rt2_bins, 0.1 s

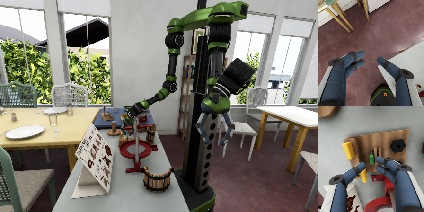R 479 -234 803, 6 -3 -100, -93 35 -7, 23, tips 0 -21 145, 12 20 147, -12 20 147. L 512 632 1163, 32 41 -85, 58 -80 -16, 28, tips 0 23 145, 12 -22 146, -12 -22 146. Base. Camera 900 920 1386, -51 -82 -27, -86 51 5

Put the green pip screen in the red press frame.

0 128 128 128 128 128 128 207 128 128 128 128 128 128 128 128 128 128 128 128 128 128 128 198 128 128 128 128 128 128 128 128 128 128 128 128
